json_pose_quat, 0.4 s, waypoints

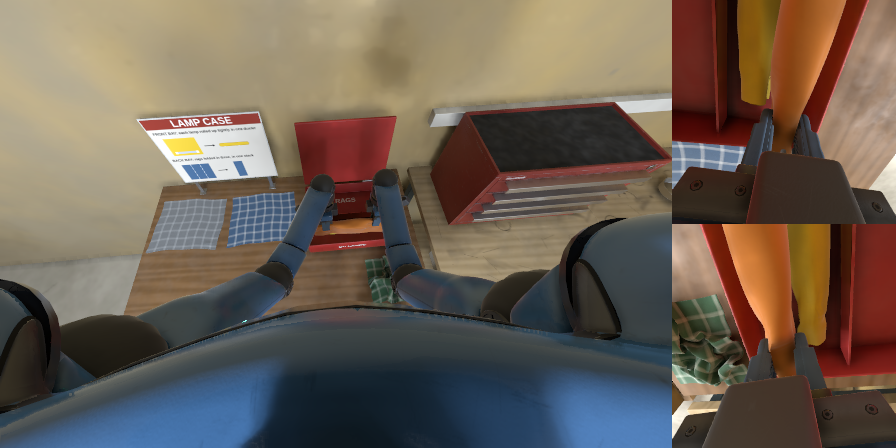R 498 -205 127, -10 1 -99, 99 0 -10, 24. L 498 -7 128, -10 1 -100, -100 0 10, 24. Base. Head -6 63. Camera 94 -7 919, 45 -5 -89, -10 -99 0
{"right": {"position": [0.498, -0.205, 0.127], "rotation": [0.038, -0.706, -0.707, 0.033], "gripper": 0.024}, "left": {"position": [0.498, -0.007, 0.128], "rotation": [0.031, 0.707, -0.706, -0.037], "gripper": 0.024}, "base": [0.000, 0.000, 0.000], "head": [-0.102, 1.098]}

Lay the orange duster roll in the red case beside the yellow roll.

{"right": {"position": [0.505, -0.214, 0.080], "rotation": [0.055, -0.706, -0.704, 0.050], "gripper": 0.016}, "left": {"position": [0.504, -0.016, 0.081], "rotation": [0.054, 0.706, -0.704, -0.054], "gripper": 0.017}}
